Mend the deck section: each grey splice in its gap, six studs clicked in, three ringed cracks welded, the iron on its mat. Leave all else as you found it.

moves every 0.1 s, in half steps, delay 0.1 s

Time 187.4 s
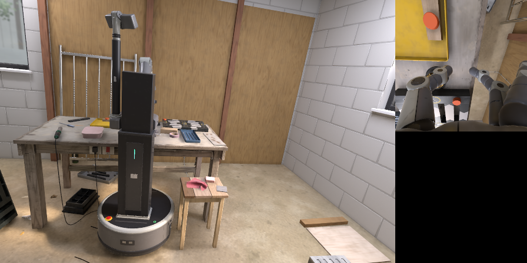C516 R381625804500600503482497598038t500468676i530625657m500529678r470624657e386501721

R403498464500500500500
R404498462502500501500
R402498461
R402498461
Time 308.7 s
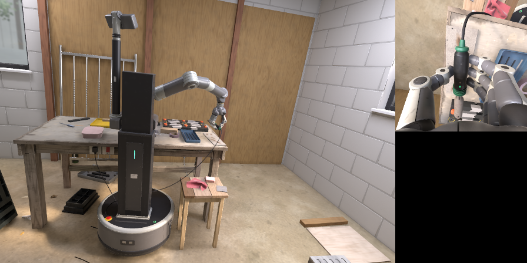C516 R549614703500600500406500467026t500474675i530523677m500523677r470523677e486520631

R503582495e521544496
R500574496e518540497
R499562497e516534500
R499542497e510518504
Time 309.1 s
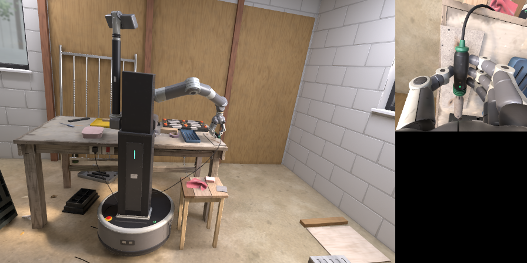C516 R550632701500600500406500466026t500474675i530523677m500523677r470523677e490529630

R498524499e504506505
R499508502501498498500
hold
hold
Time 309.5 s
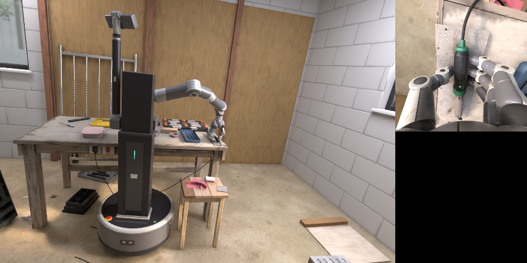C516 R550639701500600499406500466026t500474675i530523677m500523677r470523677e491531631

hold
Rt500525490i500486495m500491497r500486495
R500500500t500512496i500493498m500495499r500493498
Rt500499500i500500501m500500501r500501500
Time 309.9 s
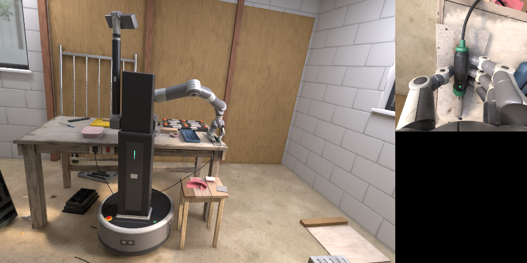C516 R550638701501600499406500466026t500474675i530523677m500523677r470523677e491531631

Rt500498500i500502500m500502500r500502500
Rt500497500i500503500m500503500r500503500
Rt500497500i500504500m500504500r500503500
Rt500492500i500508500m500508500r500508500
